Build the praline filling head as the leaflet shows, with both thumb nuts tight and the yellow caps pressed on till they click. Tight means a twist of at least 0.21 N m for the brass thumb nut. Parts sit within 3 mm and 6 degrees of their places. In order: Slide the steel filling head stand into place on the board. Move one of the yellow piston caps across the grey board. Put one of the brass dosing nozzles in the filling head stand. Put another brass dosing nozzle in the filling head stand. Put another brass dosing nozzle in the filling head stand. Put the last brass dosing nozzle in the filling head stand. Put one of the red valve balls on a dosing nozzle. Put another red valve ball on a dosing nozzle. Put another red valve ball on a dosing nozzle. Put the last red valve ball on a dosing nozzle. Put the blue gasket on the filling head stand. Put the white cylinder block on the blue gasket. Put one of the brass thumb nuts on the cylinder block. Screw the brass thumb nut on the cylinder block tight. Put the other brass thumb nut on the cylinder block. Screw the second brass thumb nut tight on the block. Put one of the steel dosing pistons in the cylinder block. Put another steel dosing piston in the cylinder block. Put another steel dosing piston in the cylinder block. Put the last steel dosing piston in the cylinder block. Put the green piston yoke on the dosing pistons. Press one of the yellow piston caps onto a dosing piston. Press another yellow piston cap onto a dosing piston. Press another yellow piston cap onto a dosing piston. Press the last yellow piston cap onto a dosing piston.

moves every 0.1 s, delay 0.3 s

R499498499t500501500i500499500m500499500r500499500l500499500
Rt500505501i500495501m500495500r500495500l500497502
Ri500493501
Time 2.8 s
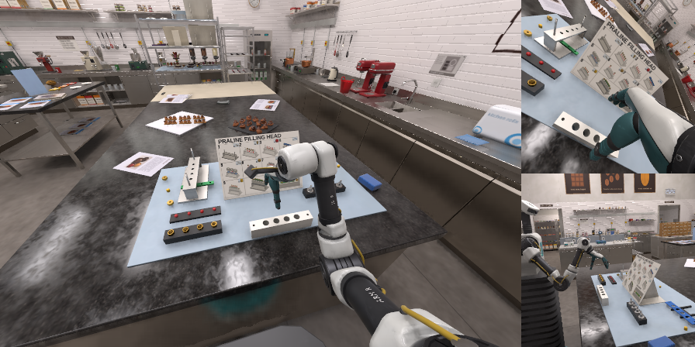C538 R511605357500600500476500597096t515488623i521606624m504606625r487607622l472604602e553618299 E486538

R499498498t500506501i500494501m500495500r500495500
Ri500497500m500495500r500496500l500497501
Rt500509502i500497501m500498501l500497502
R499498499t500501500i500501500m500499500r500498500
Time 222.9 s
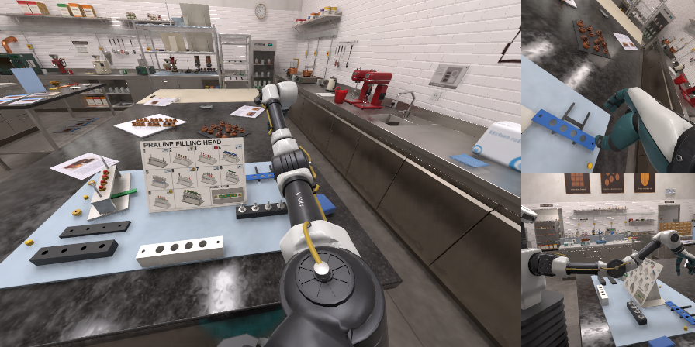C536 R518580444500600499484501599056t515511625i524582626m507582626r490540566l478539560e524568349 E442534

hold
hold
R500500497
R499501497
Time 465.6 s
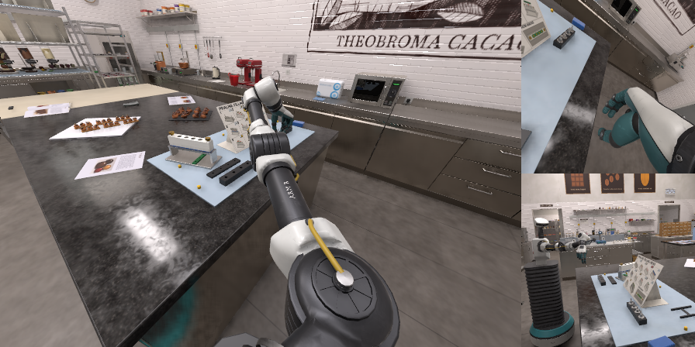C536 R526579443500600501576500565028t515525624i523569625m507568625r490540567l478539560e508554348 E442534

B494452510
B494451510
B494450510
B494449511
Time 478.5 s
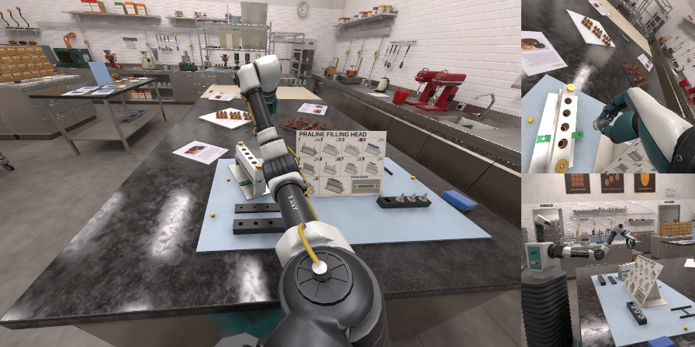C536 R506563426500600500508500600007t515534624i524555625m506556625r490543556l478542551e519571348 E442534

hold
hold
hold
hold
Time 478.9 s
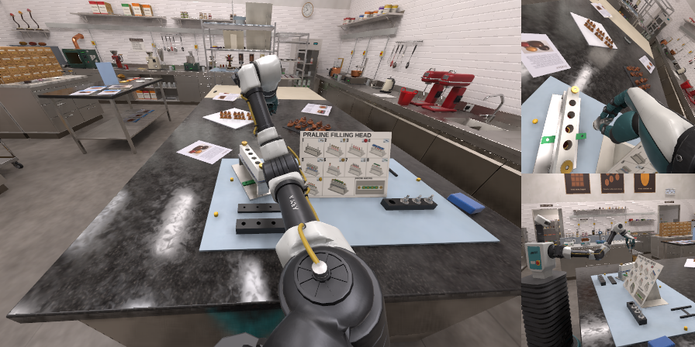C536 R505563427499600500508500600007t514534624i524555625m506556625r490543556l478542551e517571348 E442534

hold
R498496502500498500500
R492496507500495500500
R484504514500490500500
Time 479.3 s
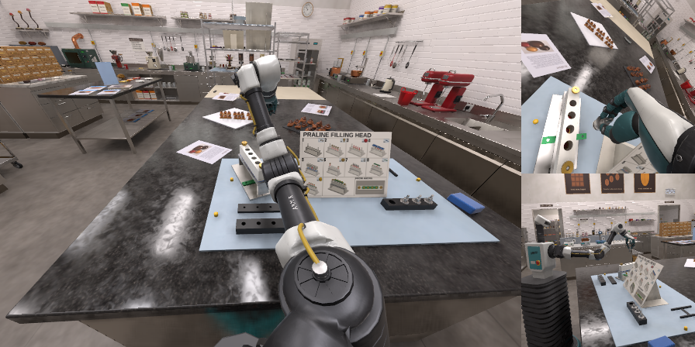C536 R505563427500600500508500600007t514534624i524555625m506556625r490543556l478542551e518571348 E442534

R480515519501487500500
R477527523501484500500
R477533524501484500500
R478535521500486500500
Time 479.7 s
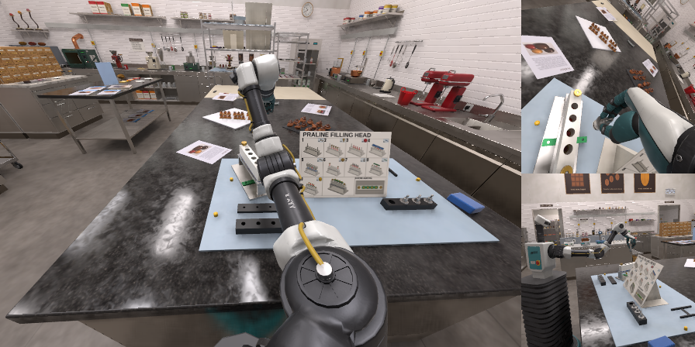C536 R501564431500600499498501600007t514534624i524555625m506556625r490543556l478542551e512568348 E442534

R482534518501488500500
R486530513501490500500
R491526508501493500500
R495519504501496500500
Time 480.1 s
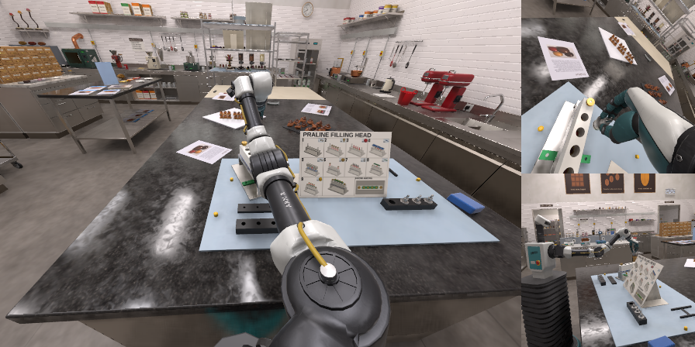C536 R492578441500600499478501598007t514534624i524555625m506556625r490543556l478542551e507566347 E442534

R498514501
hold
R500500497
hold
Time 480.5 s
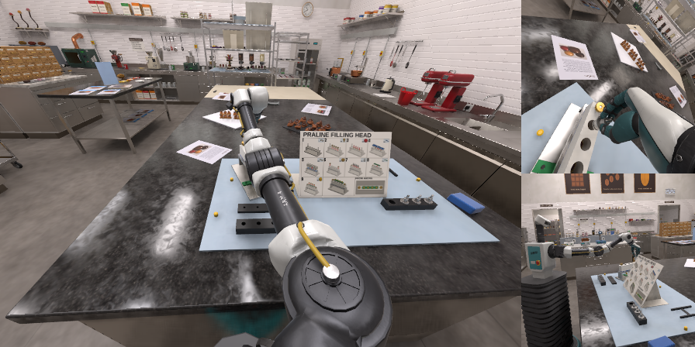C536 R489588445500600499469501595007t514534624i524555625m506556625r490543556l478542551e506565347 E442534

hold
hold
R501498496
R501498495
hold
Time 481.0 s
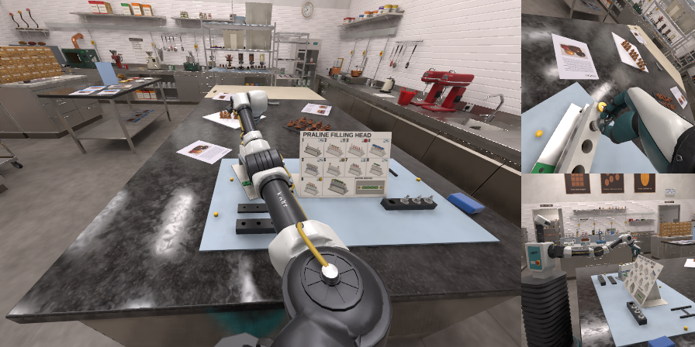C536 R488590445500600500469500595007t514534624i524555625m506556625r490543556l478542551e506566347 E442534

hold
hold
R500499497
R499501497
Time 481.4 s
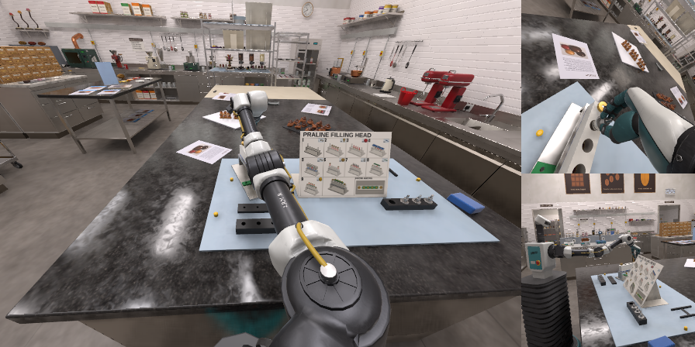C536 R488590445500600500469500595007t514534624i524555625m506556625r490543556l478542551e506567347 E442534

R500502497
R500502497
R501501497
R501500497
R502499497
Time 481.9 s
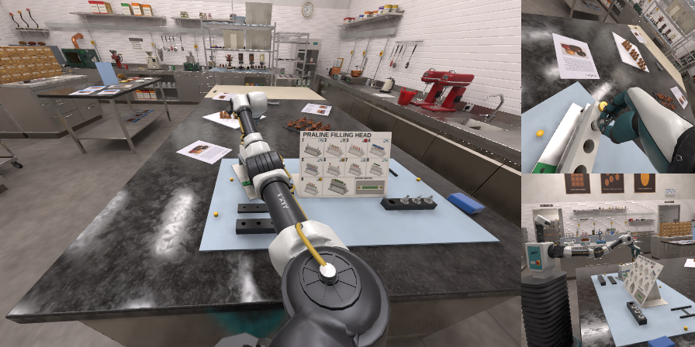C536 R488591445500600500469500595007t514534624i524555625m506556625r490543556l478542551e506568347 E442534

R502499497
R501499497
hold
R499498497
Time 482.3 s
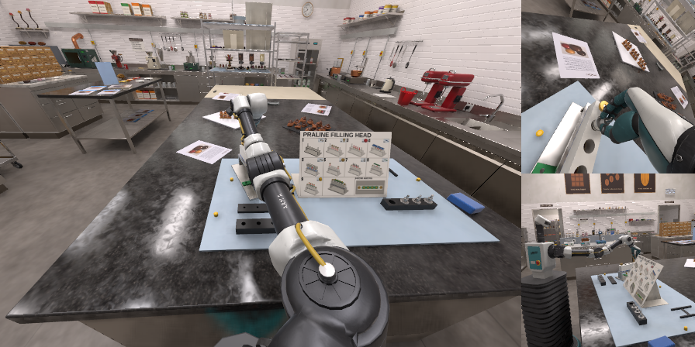C536 R488592445500600500469500595007t514534624i524555625m506556625r490543556l478542551e507569347 E442534

R499498497
R499499497
R500499496
R501499495
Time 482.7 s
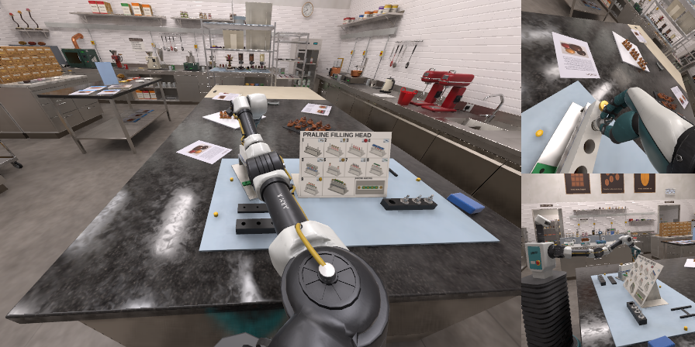C536 R488592445500600500469500595007t514534624i524555625m506556625r490543556l478542551e507568347 E442534

hold
R502498496
R502499497
R502500497
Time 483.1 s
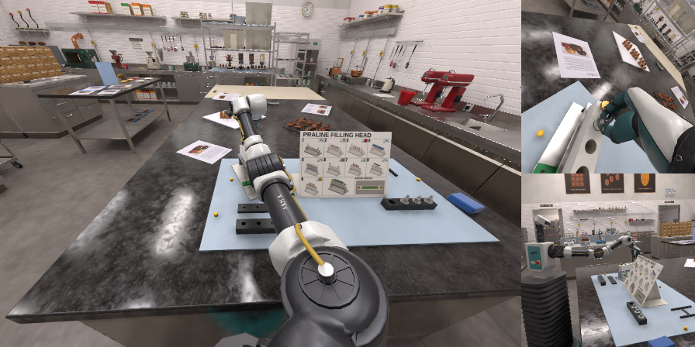C536 R488593445500600500469500595007t514534624i524555625m506556625r490543556l478542551e507570347 E442534

R501501498
R500502497
R500502497
R501501497
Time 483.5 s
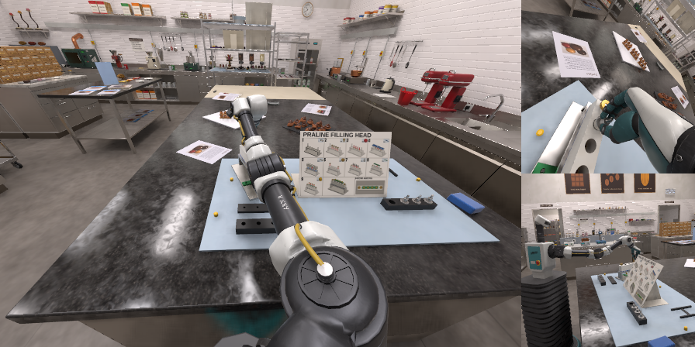C536 R488594445500600500469500595007t514534624i524555625m506556625r490543556l478542551e507570347 E442534

hold
R501498497
hold
hold
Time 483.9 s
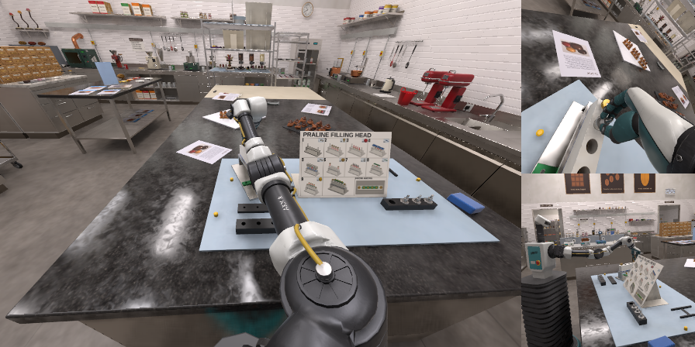C536 R488595445500600500469500595007t514534624i524555625m506556625r490543556l478542551e508571347 E442534

R500501497
R500504497
R501507497
R501505497
R501502497
hold
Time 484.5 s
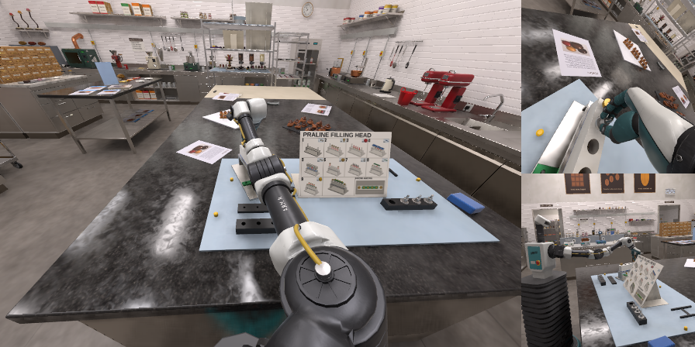C536 R488597445500600500469500595007t514534624i524555625m506556625r490543556l478542551e508572347 E442534

R501498496
hold
hold
hold
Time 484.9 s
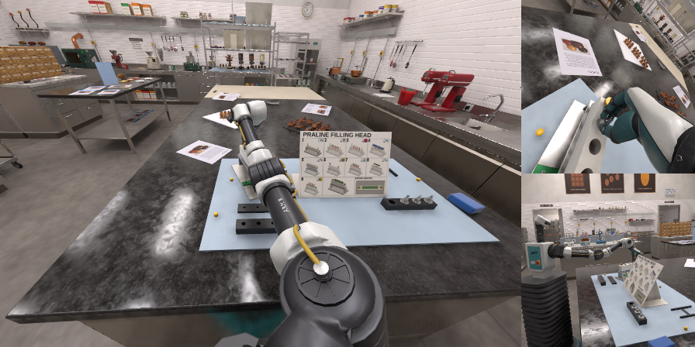C536 R488599445500600500469500595007t514534624i524555625m506556625r490543556l478542551e509573346 E442534

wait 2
R501498497t500509497i499496499m500494497
Rt500502500i500499500m500499500
Rt500498500i500501500m500502500
R500497497t500499500m500501500
R500490497t500498500i500503500m500502500
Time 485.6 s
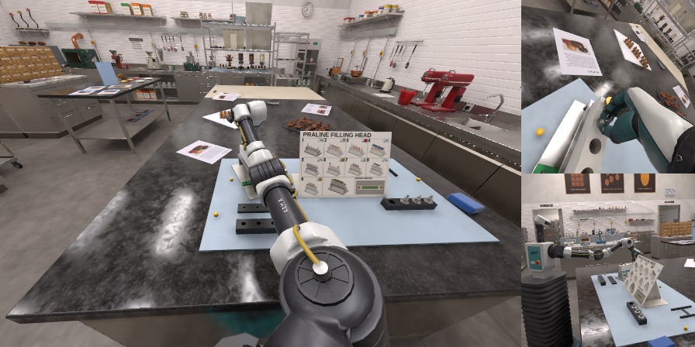C536 R488599445500600500469500595007t514533624i524555625m506557625r490543556l478542551e509574346 E442534

R501481497t500497500i500505500m500504500
R501469495t500491499i500511500m500511499r500498504l501498503
R501462491t501494499m500509499r500499503l500499503
R502457486t501497500m500505500r500498506l500499504
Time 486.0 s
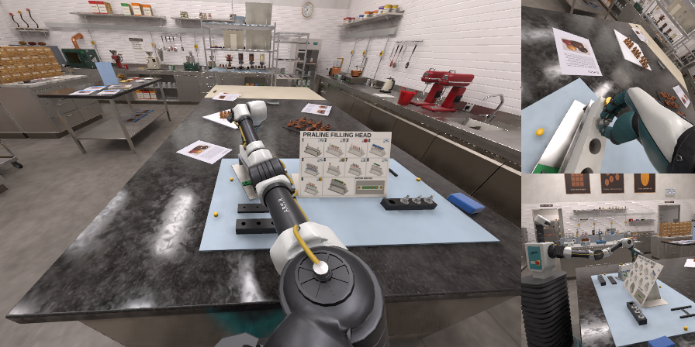C536 R488597445500600500469500595013t514531625i524557625m506559626r490543556l478542551e508572347 E442534

R504455481r500500504l500499502
R506453478r500500504l501498504
R506454477t500501500r500500502
R505459478r500500502l501499503
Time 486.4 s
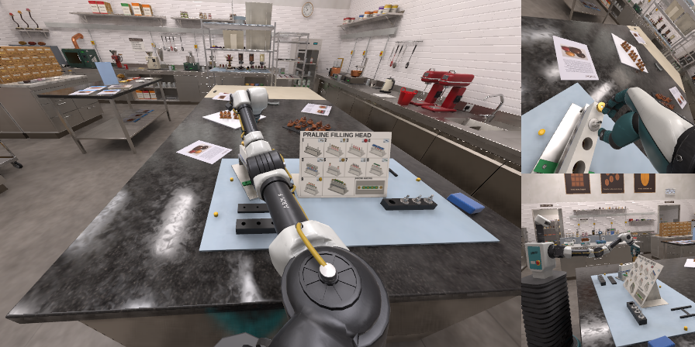C536 R488583442500600500469500595029t515524624i524567625m506568625r490541561l478541555e507567347 E442534

R504466480i500501500r500500502
R503476483
R502485486r500499501l500501501
R502493491
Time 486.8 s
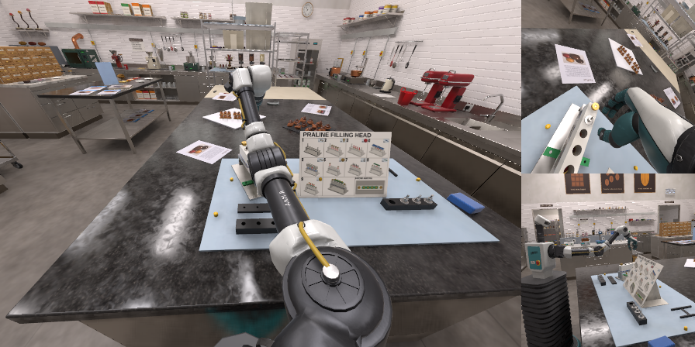C536 R490566434500600500469500595028t515525624i524568625m506568625r490541564l479539558e507564348 E442534

hold
hold
hold
hold
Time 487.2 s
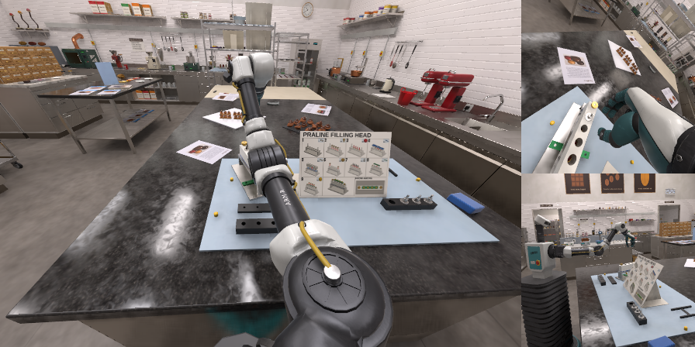C536 R491561430500600500469500595028t515525624i524568625m506568625r490540566l479539560e508564348 E442534

hold
hold
R500498498
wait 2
B497499497
B488498486
B476496470
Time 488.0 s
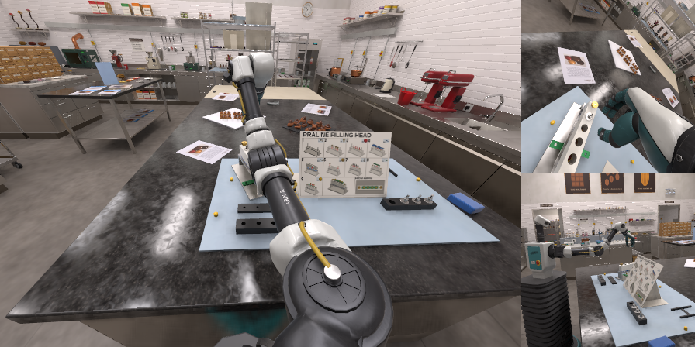C536 R491561430500600500469500595028t515525624i524569625m506568625r490540566l479539560e507564348 E442534

B463494455
B452493443
B444493434
B440492428
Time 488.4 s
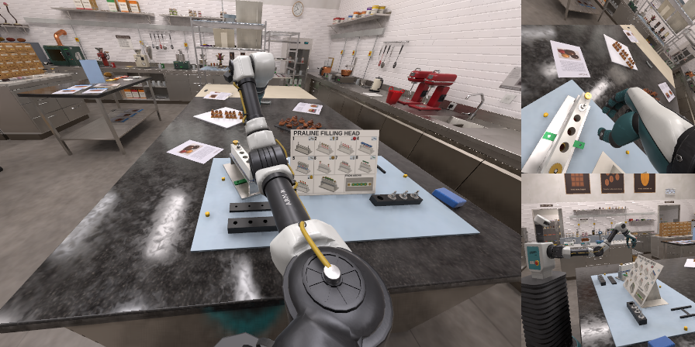C536 R493561430501600500469500595028t515525624i524569625m506568625r490540566l479539560e511564347 E442534

B441492428
R494499498 B442493430
B449494439
B458494449
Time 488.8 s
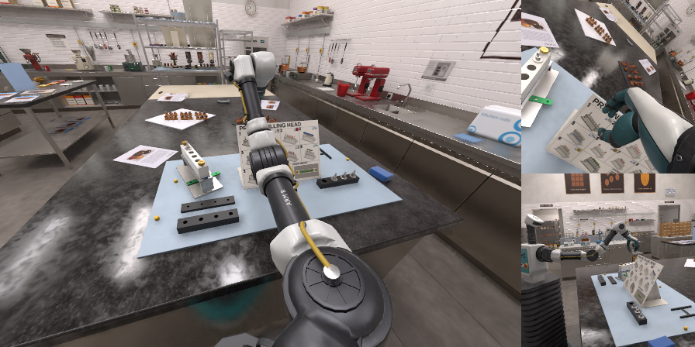C536 R491561430500600500469500595028t515525624i524569625m506568625r490540566l479539560e507564347 E442534

B469495462
B482497477
hold
hold
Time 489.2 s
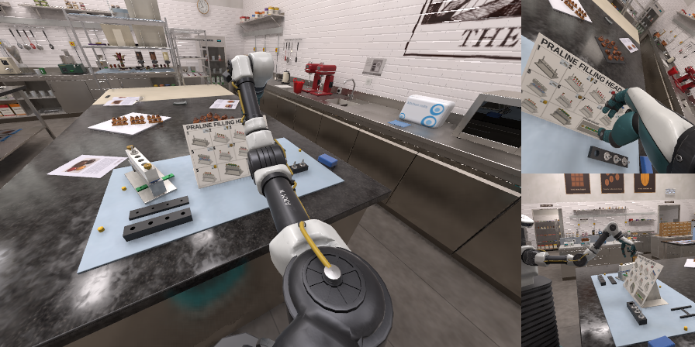C536 R490560430500600500469500595028t515525624i524569625m506568625r490540566l479539560e505564349 E442534

hold
hold
hold
hold
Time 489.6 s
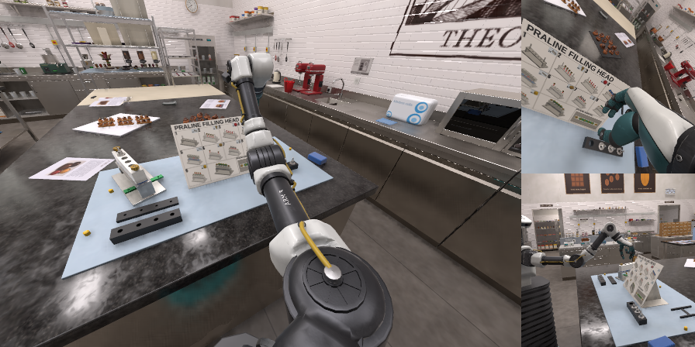C536 R490561430500600500469500595028t515525624i524569625m506568625r490540566l479539560e508564347 E442534

hold
hold
hold
hold
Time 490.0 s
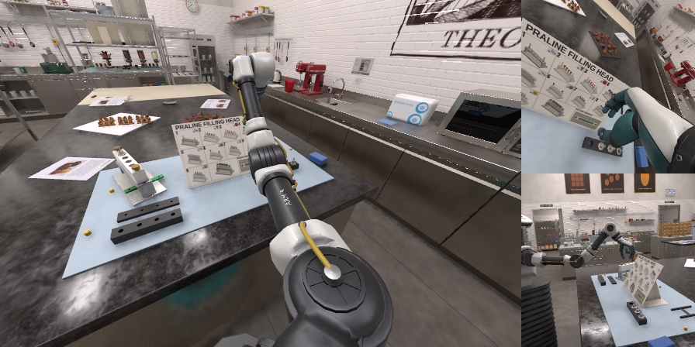C536 R491561430500600500469500595028t515525624i524569625m506568625r490540566l479539560e507564348 E442534

R507500500500503500500
R515504503500506500500
R524515507500511500500
R528527510500513500500
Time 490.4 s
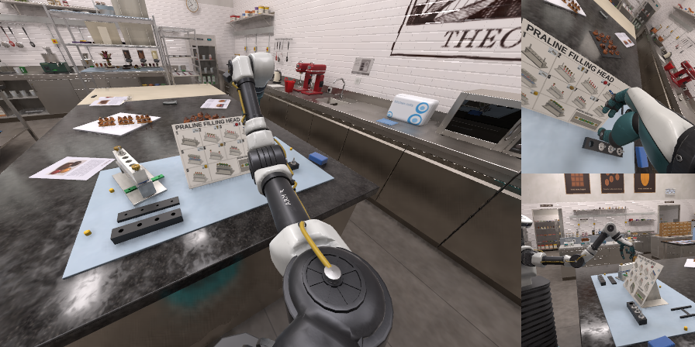C536 R492561431500600500470500595028t515525624i524569625m506568625r490540566l479539560e508564348 E442534

R532537512500515500500
R534541513501516500500
R534543512501517500500
R533544511500516500500
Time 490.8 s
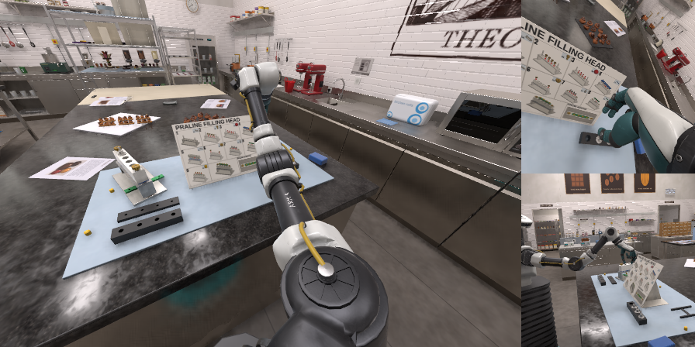C536 R502571435500600499487501599028t515525624i524569625m506568625r490540566l479539560e517570348 E442534

R532545511500515500500
R531546511500514500500
R528546509501513500500
R524543508501512500500
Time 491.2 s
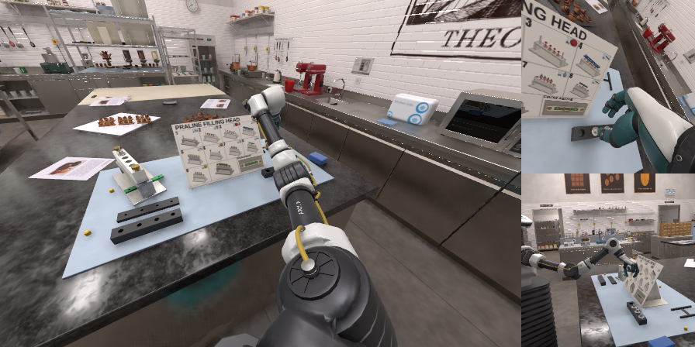C536 R515590441500600499509501600028t515525624i524569625m506568625r490540566l479539560e529578346 E442534

R519536505501509500500
R513530503500506500500
R508522501500504500500
R504516499
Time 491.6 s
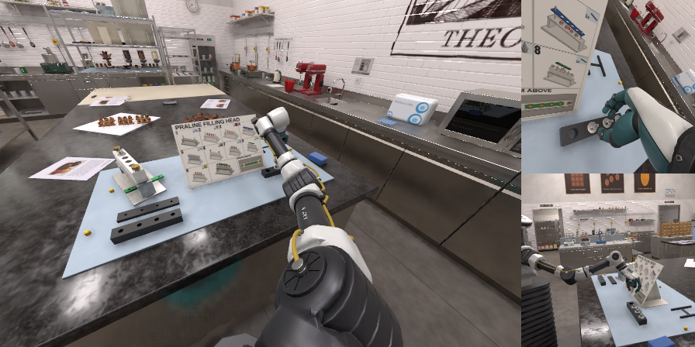C536 R524606445500600500524500597028t515525624i524569625m506568625r490540566l479539560e534582345 E442534

R501507498
hold
hold
hold
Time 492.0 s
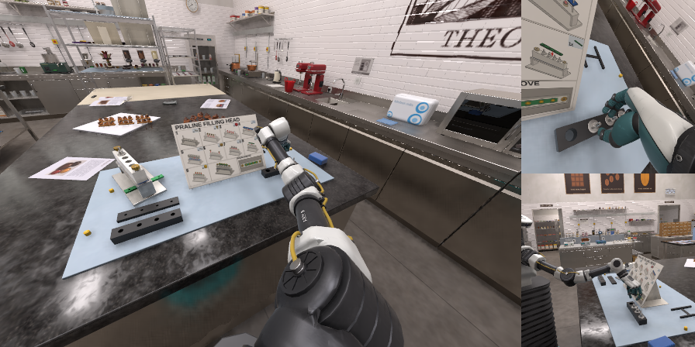C536 R527615446500600500529500596028t515525624i524569625m506568625r490540566l479539560e535584344 E442534

R501510497
R502522498
R502526498500501500500
R501520498t500505500i500496500m500495500
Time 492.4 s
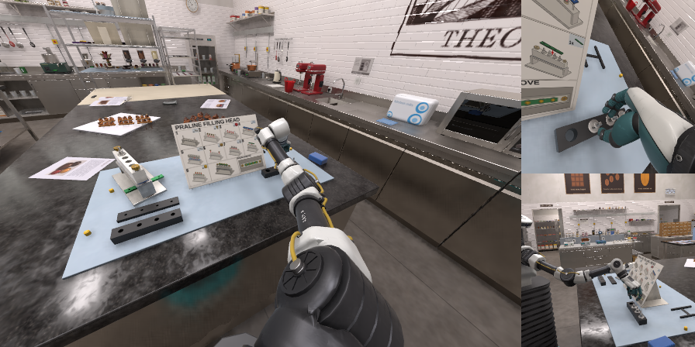C536 R527615446500600500528500596028t515525624i524569625m506568625r490540566l479539560e534584344 E442534

R500513497
R500506497t500505500i500496500m500495500
Rt500504500i500496500m500495500
Rt500504500i500496500m500495500
